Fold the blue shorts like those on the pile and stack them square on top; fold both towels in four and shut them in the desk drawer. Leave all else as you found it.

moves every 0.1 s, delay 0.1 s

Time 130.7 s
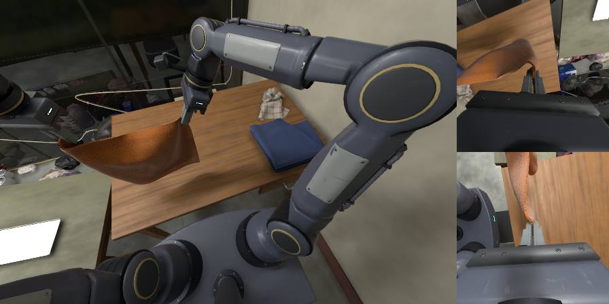C557 R467593337458590488472500596003e551532294 L402586312500599514400500501003e419533228 E483557

R502490496501499496500 L497504493500494500500
R501493497501499498500 L498502495500496501500
R501495498501499499500 L499501497500497501500
L500500498
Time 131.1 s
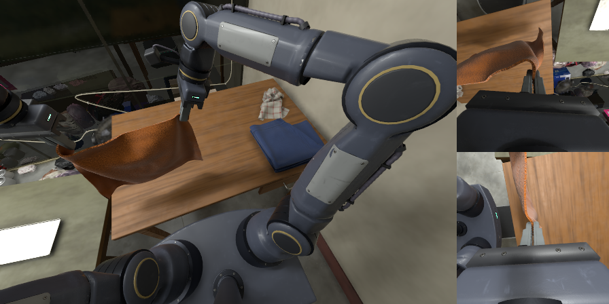C557 R467589336464592489471500596003e550532294 L400588310499599514400500491003e420533226 E483557

hold
hold
hold
hold
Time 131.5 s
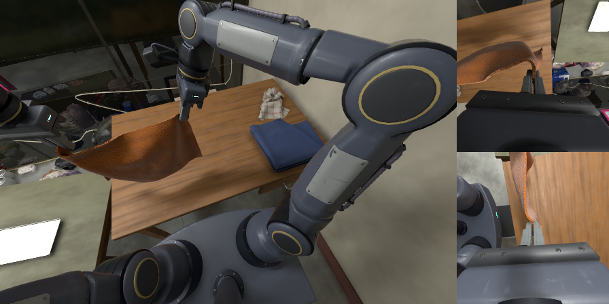C557 R467588336464593489471500596003e550532293 L400588309498599514401500490003e420533225 E483557

hold
hold
hold
hold
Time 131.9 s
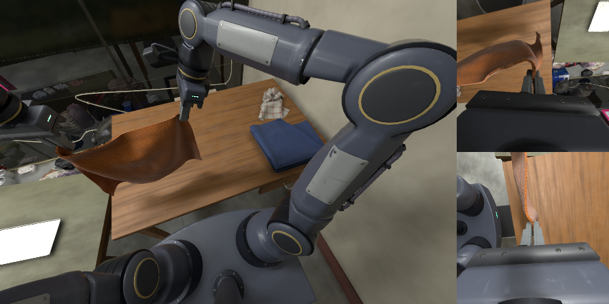C557 R467588336464593489471500596003e550532293 L400588309498599514401500490003e420533225 E483557

R502500499 L502500499
hold
hold
hold
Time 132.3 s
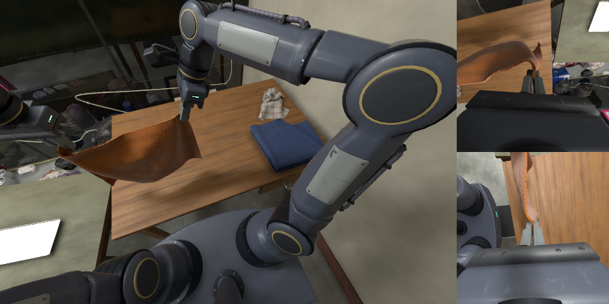C557 R468589336464593489471500596003e550532293 L400589309498599514401500490003e420533225 E483557

hold
hold
hold
hold
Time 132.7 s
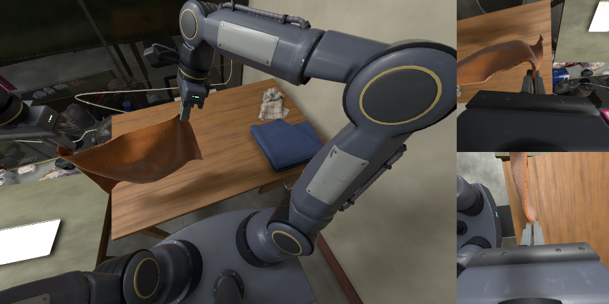C557 R468589336464593489471500596003e550532293 L400589309498599514401500490003e420533225 E483557

hold
hold
hold
hold
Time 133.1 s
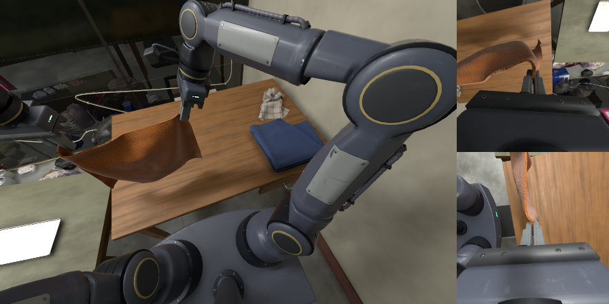C557 R468589336464593489471500596003e550532293 L400589309498599514401500490003e420533225 E483557

hold
hold
hold
hold
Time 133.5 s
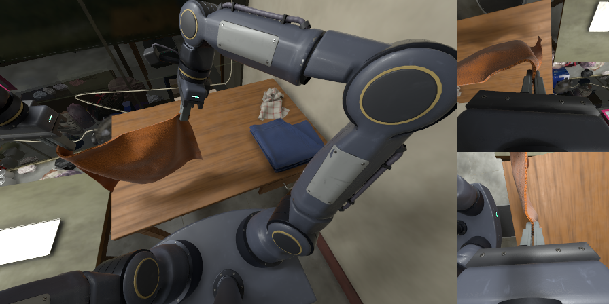C557 R468589336464593489471500596003e550532293 L400589309498599514401500490003e420533225 E483557

hold
hold
hold
hold
